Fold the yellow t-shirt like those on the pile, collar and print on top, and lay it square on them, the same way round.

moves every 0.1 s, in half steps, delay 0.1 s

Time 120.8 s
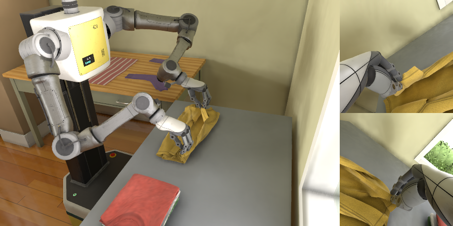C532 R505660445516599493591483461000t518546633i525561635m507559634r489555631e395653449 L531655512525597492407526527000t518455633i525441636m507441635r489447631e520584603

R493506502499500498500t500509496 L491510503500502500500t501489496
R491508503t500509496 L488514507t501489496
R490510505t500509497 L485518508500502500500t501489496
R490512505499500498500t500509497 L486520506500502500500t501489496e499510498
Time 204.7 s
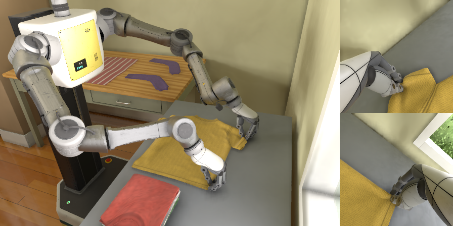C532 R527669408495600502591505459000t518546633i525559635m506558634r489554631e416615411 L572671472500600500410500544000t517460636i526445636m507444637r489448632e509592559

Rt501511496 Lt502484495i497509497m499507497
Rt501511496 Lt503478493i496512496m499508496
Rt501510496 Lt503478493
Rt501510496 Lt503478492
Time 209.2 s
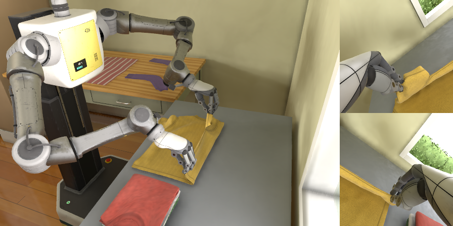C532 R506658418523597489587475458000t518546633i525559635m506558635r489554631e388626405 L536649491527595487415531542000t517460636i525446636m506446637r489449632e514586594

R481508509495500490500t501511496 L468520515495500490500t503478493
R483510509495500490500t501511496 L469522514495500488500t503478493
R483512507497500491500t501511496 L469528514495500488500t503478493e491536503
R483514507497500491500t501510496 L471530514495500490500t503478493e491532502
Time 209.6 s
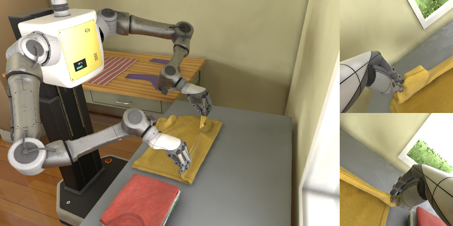C532 R502660419529595485585467459000t518546633i525559635m506558635r489554631e383630406 L530654494535592483417538541000t517460636i525446636m506446637r489449632e512594596

R485514508496500493500t501510496 L475530513497500491500t503478493
R487514509496500493500t501511496e487514509 L478530512498500493500t503478493
R489516507498500493500t501511496 L483530509497500495500t503478492
R492514506497500495500t501511496 L485528508497500497500t503479492
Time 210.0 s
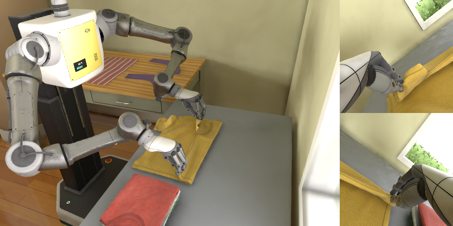C532 R500663420534593483583462460000t518546633i525559635m506558635r489554631e378634408 L526659496540589481420545540000t517460636i525446636m506446637r489449632e510600597

R493514504499500496500t501511496 L486524506499500498500t503479492
R494512505499500498500t501511496 L491520503499500498500t503478493
R495508503499500498500t501511496 L493516502t503478493
R498504501t501511496 L496508501t503478493
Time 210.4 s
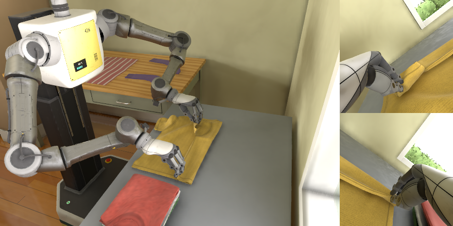C532 R498667421537591482582459460000t518546633i525559635m506558635r489554631e375636410 L523665497542588479421547539000t517460636i525446636m506447636r489449632e509605597

Rt501510496 L497504503t503478493
Rt501510496 Lt503478493
Rt501511496 Lt503478493
Rt501511496 Lt503478493
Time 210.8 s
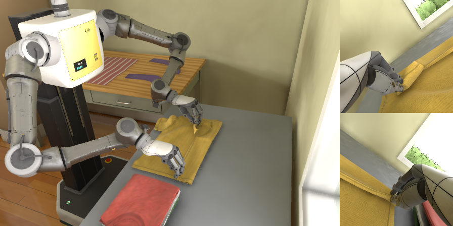C532 R498667421538591482582458460000t518546633i525559635m506558635r489554631e375637411 L523667497542588479421547539000t517460636i525446636m506446637r489449632e508607597

Rt501511496 Lt503478493
Rt501511496 Lt503478493
Rt501511496 Lt503479492
Rt501510496 L500498500t503479492
Rt501510496 Lt503479492
Rt501511496 Lt503478493
Rt501511496 Lt503478493
Rt501511496 Lt503478493
Rt501511496 Lt503478493
Rt501511496 Lt503478493
R499498502501500502500t501510496 L498498499501500502500t503478493e505490497
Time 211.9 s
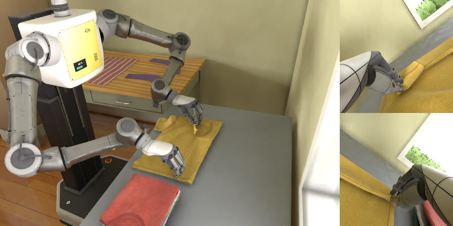C532 R498667421538591482582458460000t518546633i525559635m506558635r489554631e375637411 L523667497542588479421547539000t517460636i525446636m506447636r489449632e508607597

R499498502504500507500t500509497i499493498m500498499r500501500 L500498500504500507500t502480493i498510496m500505497r500499500e506484494
R500496500507500512500t500503499i499496499m500501500r500504500 L500496500506500514500t501488495i499504498m500500498r500495500
R500496500507500517500t499496501i500501500m500504501r500508500 L500496500509500519500t501492497i499501499m500499498r500496500
R500496500507500517500t498491501i500506500m500507501r500510500 L499496502509500519500t500498498i500492501m500495499r500493500
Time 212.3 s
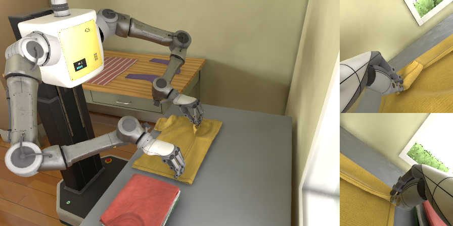C532 R498667421532593485584464459000t518545633i525559635m507558635r489556631e377635409 L523667497536592482418540540000t517460636i526447635m506446636r489446631e509604597

R499496502507500517500t499493501i500503500m500503501r500505500 L499496502509500519500t501494499i500494501m500498500r500498500
R499496502507500517500t499493500i500506500m500504500r500505500 L498494501509500517500t501497498i500493499m500495500r500495500
R497494503506500516500t500498500i500502500m500501500r500502500 L496494501507500517500t501497499i500494498m500498500r500498500
R495496503506500514500t499496500i500505500m500505500r500505500 L495496503508500515500t500502499i500489497m500495500r500494500e508478494
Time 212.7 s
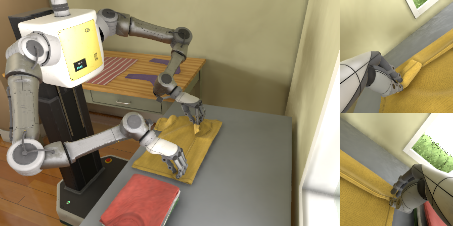C532 R498668422521597490588477457011t516537634i525564635m507564635r489564631e381631407 L522667497524596489413526543000t517458634i525441636m506441635r489441631e511600596

R495496503507500512500t500498500i500502500m500502500r500502500 L495496503506500514500t500500499i500492499m500499501r500499500
R495496503505500512500t499495500i500504500m500505500r500505500 L493494502507500512500t499505500i500497501m500496500r500496500
R495496503503500509500t500498500i500502500m500502500r500502500 L491496503505500512500t499505500m500496500r500496500
R492496506504500507500t499496500i500504500m500504500r500504500 L488496505503500509500t499509501i500498501m500493500r500493500
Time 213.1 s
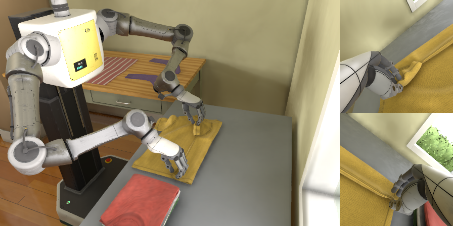C532 R497667422512599494589487457019t516533634i525568635m507568635r489569631e384628405 L521666498514599493411516544008t517460634i525433635m506438635r489437631e512596596

R488496507504500507500t500498500i500502500m500502500r500502500 L484496506504500507500t499505500i500499500m500496500r500496500
R483496509502500507500t499497500i500503500m500503500r500503500 L479494506504500507500t499506500i500496500m500495500r500495500
R478496510502500507500e500490494 L475494507504500507500t500502500i500499500m500498500r500498500e504488495
R476498511503500505500t500498500i500502500m500502500r500502500e496492493 L472494510504500507500t499505500i500496500m500495500r500495500
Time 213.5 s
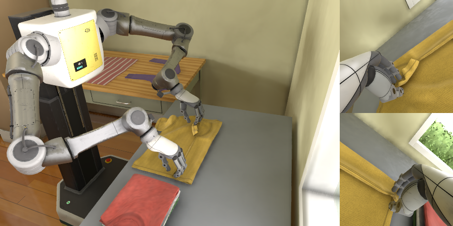C532 R494667424507600496590492456025t515530634i525572635m507572635r489572631e385626404 L517666499508600496411509544020t516468634i525431635m506431635r489431631e512594596

R476496511503500505500t500498500i500502500m500502500r500502500 L474494511505500506500t500502500m500498500r500498500
R476496511503500505500 L476492510503500505500t499504500i500496500m500496500r500496500
R476490511503500505500t500498500m500502500 L479488508503500505500t500502500i500498500m500498500r500498500
R473484513503500505500i500501500m500501500r500501500 L478482510503500505500t500503500i500498500m500498500r500497500
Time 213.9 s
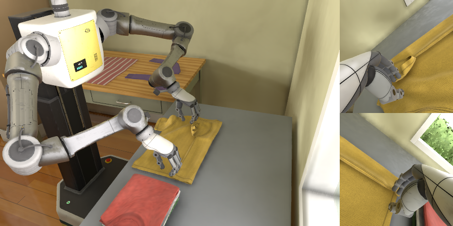C532 R490667426504600498590496456029t515528634i525574635m507574636r489574631e383625403 L513665501505600498410505544026t515471634i525428635m506428635r489428632e513593596

R471478514501500504500 L481474509501500504500i500498500m500498500
R471472514501500504500t500499500 L481468509501500504500
R473468515 L485464508m500499500e506472502
R475466513 L488462507
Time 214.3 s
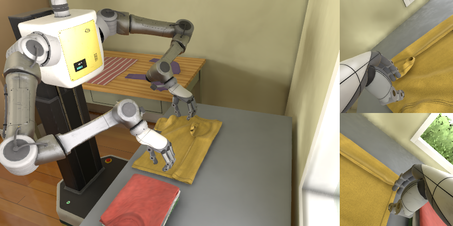C532 R483662429501600500590499456031t515527634i525574635m507575636r489575631e381623401 L508659503501600499410501544032t515473634i525425635m506425635r489425632e513590597

R476466511 L490462505
R478466512 L493460504
R478466510 L494458505
R481466509 L496456505
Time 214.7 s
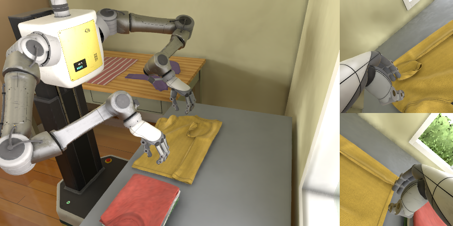C532 R479655431501600500590499456032t515527634i525575635m507575636r489575631e379621399 L506652503501600499410501544032t515473634i525425635m506425635r489425632e514585597

R486470506 L498462506
R490478505 L499472502
R495488503 L499484502
R497494503
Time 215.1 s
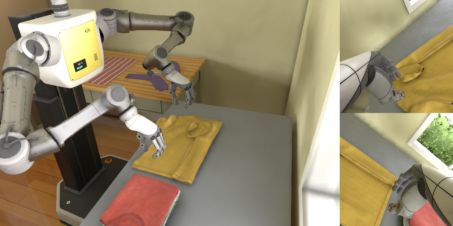C532 R476650432500600500590500456032t515527634i525575635m507575636r489575631e378619398 L506645504501600499410501544032t515473634i525425635m506425635r489425632e515580598

hold
L498500501
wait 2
Le501490496
R500490500e503486497 L499490502
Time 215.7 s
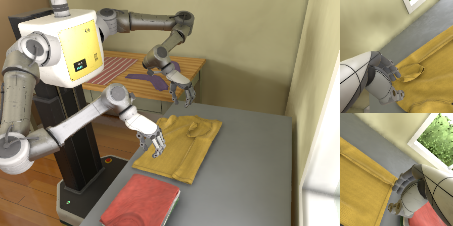C532 R476650432500600500590500456032t515527634i525575635m507575636r489575631e378619398 L506645504501600500410501544032t515473634i525425635m506425635r489425632e515580598

R498476501e503472497 L499476502e501476498
R498460501e504462499 L498460501e500466500
R498448501e506454500 L498448501e500454500
R499444502e506452500 L499444502e500452500
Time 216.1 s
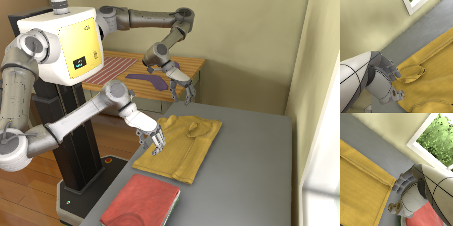C532 R476646432500600500590500456032t515527634i525575635m507575636r489575631e378614397 L506640504501600500410501544032t515473634i525425635m506425635r489425632e515575598

R499448502e506454500 L499448502e500452500
R499454502e504458501 L498456501e501458498
R498460501e502460501 L498460501e501460498
R498460501e502460501 L498460501e500462500
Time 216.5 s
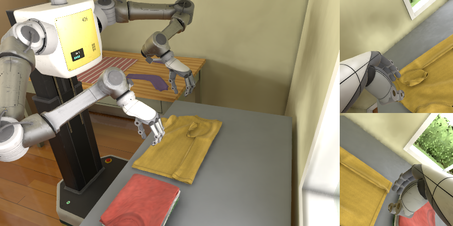C532 R476635432500600500590500456032t515527634i525575635m507575636r489575631e379604397 L506630504501600500410501544032t515473634i525425635m506425635r489425632e515565598

R498458501e504460501 L499458502e500462500
R499458502e504460501 L499460502e500462500
R499466502e501464502 L499468502e501466498
Re499476504 L498482501e499478498
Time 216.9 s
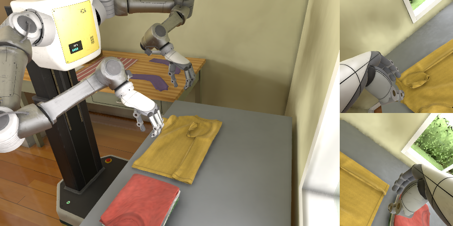C532 R476627432500600500590500456032t515527634i525575635m507575636r489575631e379596397 L506622504501600500410501544032t515473634i525425635m506425635r489425632e515557598

Le500492500
hold
hold
hold
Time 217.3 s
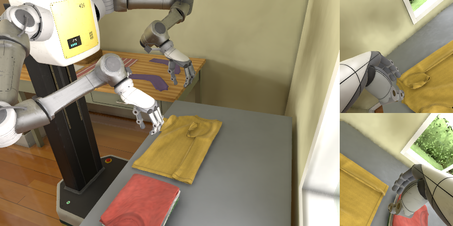C532 R476625432500600500590500456032t515527634i525575635m507575636r489575631e378593397 L506620504501600500410501544032t515473634i525425635m506425635r489425632e515554598

R495500503 L494502505
R490508505 L491508508
R483524509 L482520511
R477540514 L474532515
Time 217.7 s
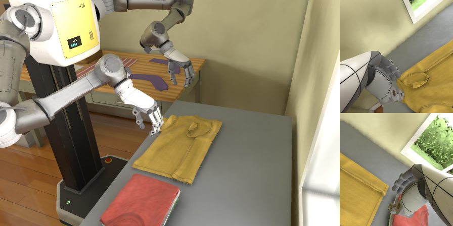C532 R475626432500600500590500456032t515527634i525575635m507575636r489575631e378593398 L506621505501600500410501544032t515473634i525425635m506425635r489425632e515555598

R472548517 L469542520
R468552517 L466544521501500502500
R467554519 L464544523
R468554517 L466544521e492536506
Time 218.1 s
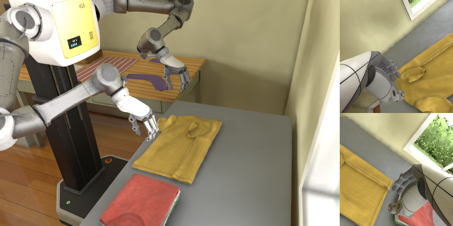C532 R470635435500600500590500456032t515527634i525575635m507575636r489575631e372599400 L500629508500600500410500544032t515473634i525425635m506425635r489425632e513562599

R468552515 L466544521e491536503
R469552518 L466544521e491534503
R469550518 L466544521
R472546517502500501500 L471540519
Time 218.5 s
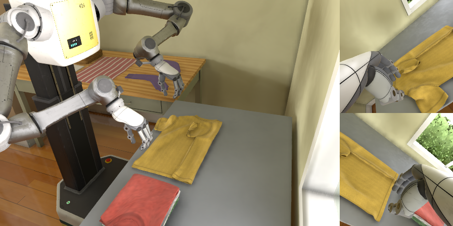C532 R464647439500600500590500456032t515527634i525575635m507575636r489575631e365604404 L493638512500600500410500544032t515473634i525425635m506425635r489425632e512569601

R480532511 L479528513
R488518507 L487516509
hold
hold
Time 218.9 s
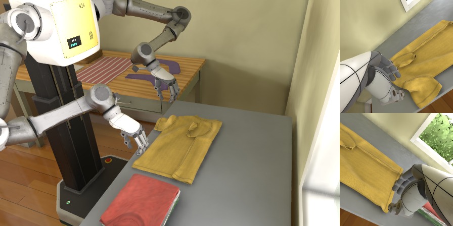C532 R460654441500600500590500456032t515527634i525575635m507575636r489575631e360608407 L489644515500600500410500544032t515473634i525425635m506425635r489425632e510575602

R499498502 L499498502
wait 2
R498500501 L497502503
R496502501 L493506502
R493510502 L486516504i500501500m500501500
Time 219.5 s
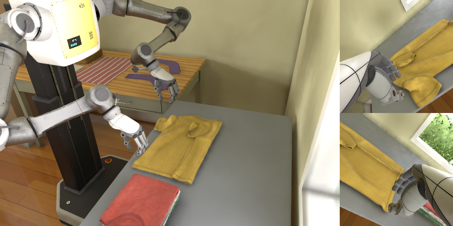C532 R460655441500600500590500456032t515527634i525575635m507575636r489575631e360608407 L489645515500600500410500544032t515473634i525425635m506425635r489425632e510576602

R489516503m500499500 L480526504i499500500r500501500
R486522504t500501500e493504504 L477534506t500496499i500502499m500502499e492526493
R486524504e491504503 L477538506t500499500i500501500m500501500
R489526503e492506506 L479540506
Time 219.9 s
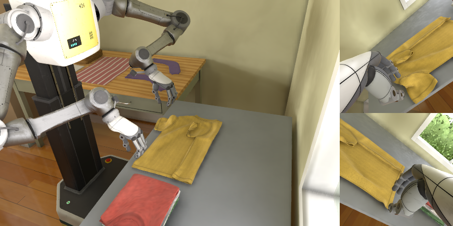C532 R458657442500600501590500456031t515527634i525575635m507574636r489575631e358609408 L486649516500600500410500544031t515473634i524425635m506426635r489425632e508580601

R491526502 L482542505
R493526502 L484542504m500499500
R495526503 L489542503
R498526501 L491544502e489524497
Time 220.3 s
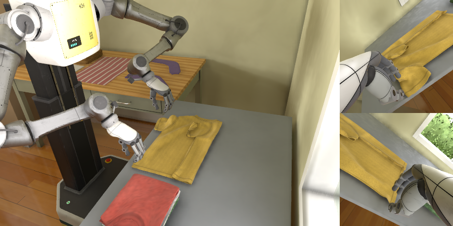C532 R456663442500600500590500456030t515527634i525575635m507574636r489575631e356610409 L483658517500600500410500544029t515472634i525426635m506426635r489426632e505587600

R498526501 L493544502e491520495
R498526501 L496540501
R498522501 L496536501
R498514499 L498524501
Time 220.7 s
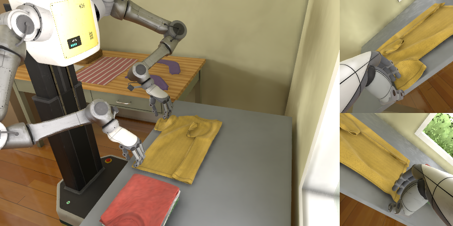C532 R456670442500600501590500456030t515527634i525575635m507574636r489575631e355612411 L481668517500600500410500544030t515472634i525426635m506426635r489426632e503592600

R498506501 L499514502
hold
Ri500499500m500501500 Li500499500
R500500500
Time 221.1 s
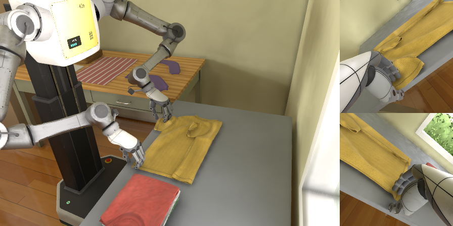C532 R456672442500600500590500456030t515527634i525575635m507574635r489575631e354613412 L481671517500600500410500544030t515472634i525427635m506426635r489426632e502594600

hold
hold
R500494500
R503486497
R506486494 Li500498501
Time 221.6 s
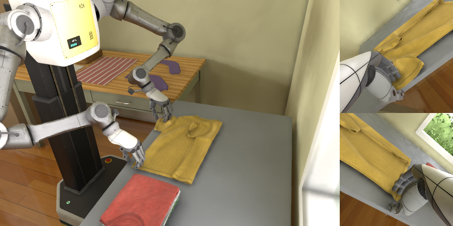C532 R456671442500600500590500456030t515527634i525574635m507574635r489575631e354613412 L481671517500600500410500544030t515472634i525427635m506426635r489426632e502594600

R510492495
R507504498 Li501498501m500500501
R502512501
R498510499
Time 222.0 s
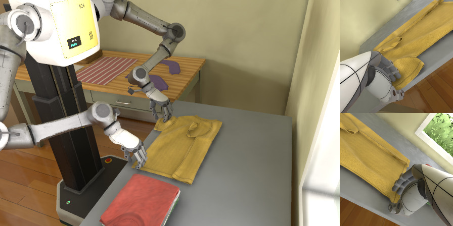C532 R458671440500600500590500456030t515527634i525574635m507574635r489575631e356612411 L481671517500600500410500544030t515472634i525427636m506426635r489426632e502594600

Rm500499500r500499500 Li500501500m500501500r500502500
R500500500t500502500r500496500 Lt500499500r500503500
R502500501t500506499i500497500m500498500r500494500 L500502500t500494499i499504499m500502499r500507500
R502500501t500502500i500498500m500498500r500499500 L502502501t500499500i500503500m500503500r500502500
